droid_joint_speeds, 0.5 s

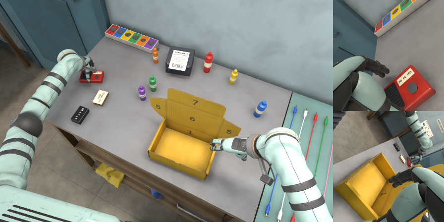R joints 62 63 -36 102 130 -90 -23, 495 -180 195, 17 1 -98, -7 100 0, 81, tips 13 -11 103, 18 89 104, 4 89 105. L joints 54 50 -19 49 57 -70 46, 657 505 46, 0 0 -100, -89 -46 0, 80, tips 12 6 104, 18 -85 105, 3 -87 105. Torso joints 234. Base. Camera 169 -136 903, 46 24 -86, 44 -90 -1

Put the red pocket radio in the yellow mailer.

[0.00, 0.00, 0.00, 0.00, 0.00, 0.00, 0.00, 0.00, 0.000, 0.000, 0.000, 0.000, 0.000, 0.000, 0.000, 0.000, 0.000, 0.01, -0.07, -0.03, -0.17, -0.05, 0.18, -0.12, 0.45, 0.000, -0.013, 0.000, 0.000, 0.010, 0.000, 0.000, 0.020, 0.000, 0.000, 0.000, 0.000, 0.000]
